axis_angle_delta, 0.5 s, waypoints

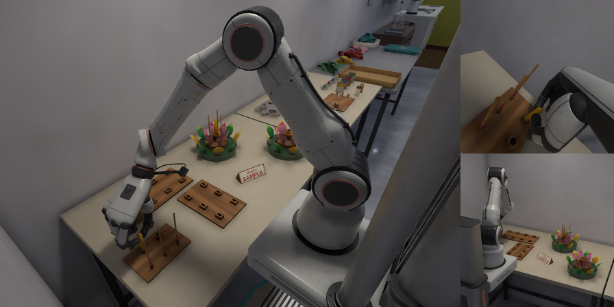R 473 324 59, -2 9 -100, -26 96 9, 1, tips 24 48 154, 26 79 156, 9 61 102, -14 57 91, -30 55 81. Base. Camera -41 508 698, 53 -62 -57, -76 -65 -1

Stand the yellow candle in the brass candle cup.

position: 0.1 0.0 0.8; gripper: 0.0; thumb: 0.1 0.5 -0.1; index: 0.1 -0.3 -0.2; middle: 0.0 0.0 -0.8; ring: 0.0 0.1 -0.8; little: 0.0 0.2 -0.6
